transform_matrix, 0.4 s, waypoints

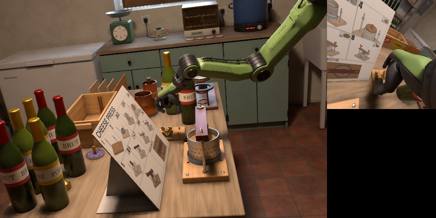R 551 -451 891, 0 0 -100, 53 -85 0, 22, tips 17 21 107, 17 72 108, 6 43 74, -10 40 66. Base. Camera 1001 701 1408, -32 -87 -37, -91 39 -12
matrix: 0.846 0.534 -0.002 0.551 0.534 -0.846 0.000 -0.451 -0.001 -0.001 -1.000 0.891; gripper: 0.022; thumb: 0.017 0.021 0.107; index: 0.017 0.072 0.108; middle: 0.006 0.043 0.074; ring: -0.010 0.040 0.066
base: 0.000 0.000 0.000

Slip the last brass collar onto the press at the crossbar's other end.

matrix: 0.951 0.308 0.002 0.514 0.308 -0.951 -0.001 -0.567 0.001 0.002 -1.000 0.800; middle: 0.006 0.043 0.075
